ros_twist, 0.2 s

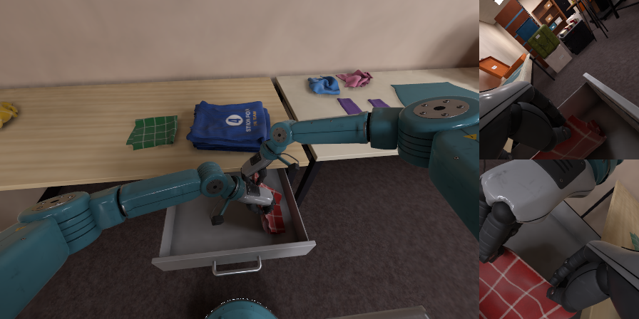R 510 -101 794, 0 -17 -99, 0 99 -17, 0, tips 16 42 123, 21 55 125, 5 55 124. L 404 -103 795, 0 -18 -98, 0 98 -18, 0, tips 16 -43 123, 18 -58 125, 4 -56 124. Base. Head -6 49. Camera 158 -8 1329, 66 -7 -75, -10 -99 0

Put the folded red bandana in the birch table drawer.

right_twist: {linear: {x: 0.000, y: 0.055, z: -0.046}, angular: {x: 0.00, y: 0.00, z: 0.00}}
right_gripper: {position: 0.000}
right_thumb: {thumb_x: 0.000, thumb_y: 0.000, thumb_z: 0.000}
right_index: {index_x: 0.000, index_y: 0.000, index_z: 0.000}
right_middle: {middle_x: 0.000, middle_y: 0.000, middle_z: 0.000}
left_twist: {linear: {x: -0.003, y: 0.058, z: -0.049}, angular: {x: 0.00, y: 0.00, z: 0.00}}
left_gripper: {position: 0.000}
left_thumb: {thumb_x: 0.000, thumb_y: 0.000, thumb_z: 0.000}
left_index: {index_x: 0.000, index_y: 0.000, index_z: 0.000}
left_middle: {middle_x: 0.000, middle_y: 0.000, middle_z: 0.000}
cmd_vel: {linear: {x: 0.000, y: 0.000}, angular: {z: 0.00}}
head: {pan: 0.00, tilt: 0.00}
